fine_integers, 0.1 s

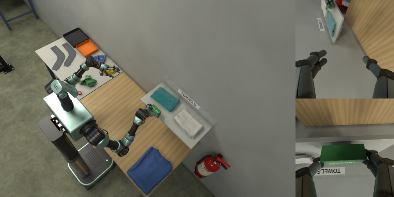R 595 -292 451, 72 2 -70, -3 100 0, 85, tips 0 -54 145, 12 48 146, -12 48 146. L 554 165 520, 57 -63 -53, -36 39 -85, 90, tips 0 54 145, 12 -53 147, -12 -53 147. Base. Camera -83 -699 1944, 41 30 -86, 72 -69 10
59519,-29156,45111,-314,23399,189,8480,0,-5386,14533,1151,4806,14646,-1152,4802,14650,55409,16532,51977,-8905,23144,-12883,8995,0,5419,14543,1152,-5305,14675,-1152,-5269,14687,0,0,0

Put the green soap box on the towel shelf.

61775,-30510,44901,-212,23410,146,6981,0,-3673,14544,1151,3212,14564,-1151,3411,14579,55415,16554,51983,-8897,23135,-12892,9006,0,5391,14545,1151,-5340,14672,-1151,-5349,14650,7,-6,-1
